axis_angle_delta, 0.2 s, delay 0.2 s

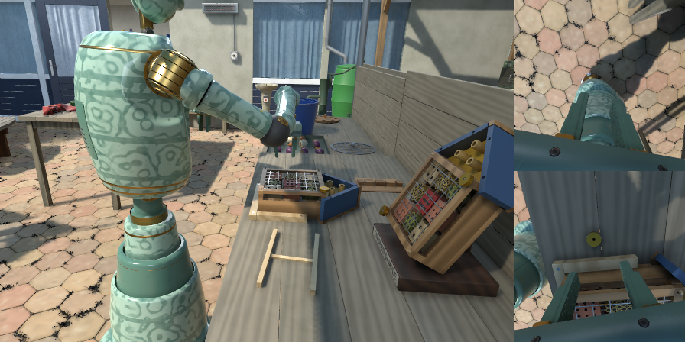R 501 -94 133, -1 -1 -100, 89 -45 0, 52. L 343 330 161, 0 -1 -100, 54 -84 0, 29. Base. Camera -208 -1124 514, 47 82 -34, 87 -49 1

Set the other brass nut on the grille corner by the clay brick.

right position: 0.2 1.8 0.0; rotation: 0.02 -0.05 1.00 6.4
left position: 0.0 0.0 0.0
base: 0.0 0.0 0.0
